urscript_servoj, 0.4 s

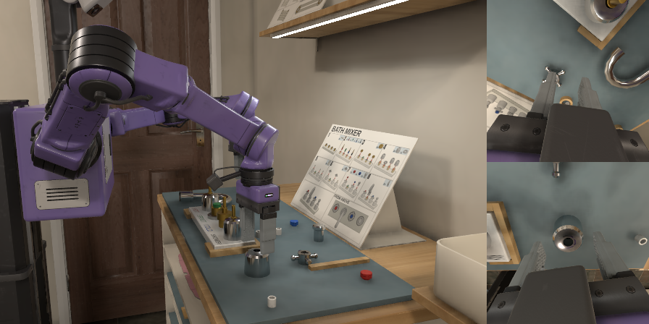R joints 155 54 16 118 -44 -75 42, 438 -320 80, 0 0 -100, 25 -97 0, 72. L joints 98 35 89 95 -45 -114 -53, 513 116 124, 0 0 -100, -49 87 0, 35. Torso joints 720. Base. Camera 226 -1140 395, 22 96 -17, 98 -22 -1
servoj([2.7024, 0.9362, 0.2720, 2.0566, -0.7738, -1.3110, 0.7297]) # right
rq_move(61) # right
servoj([1.7069, 0.6183, 1.5599, 1.6616, -0.7895, -1.9984, -0.9227]) # left
rq_move(161) # left
set_torso([0.720])
set_base([0.000, 0.000, 0.0000])

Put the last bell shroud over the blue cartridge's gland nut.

servoj([2.6091, 0.9282, 0.2651, 2.0562, -0.8667, -1.2072, 0.7217]) # right
set_base([0.000, 0.000, -0.0001])
